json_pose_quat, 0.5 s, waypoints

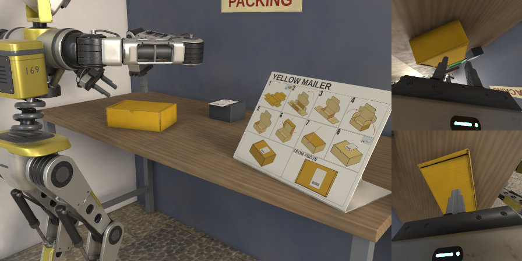R 389 -129 160, 21 4 -98, -96 -18 -21, 0. L 417 82 131, 35 -74 -58, 84 -2 54, 41. Base. Camera -771 -1086 438, 81 51 -29, 53 -85 -1
{"right": {"position": [0.389, -0.129, 0.160], "rotation": [0.082, -0.765, 0.635, -0.068], "gripper": 0.000}, "left": {"position": [0.417, 0.082, 0.131], "rotation": [0.448, 0.709, 0.537, -0.093], "gripper": 0.041}, "base": [0.000, 0.000, 0.000]}

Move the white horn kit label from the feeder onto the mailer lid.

{"right": {"position": [0.389, -0.133, 0.163], "rotation": [0.081, -0.765, 0.635, -0.069]}, "left": {"position": [0.435, 0.070, 0.133], "rotation": [0.290, 0.670, 0.672, -0.122], "gripper": 0.048}}
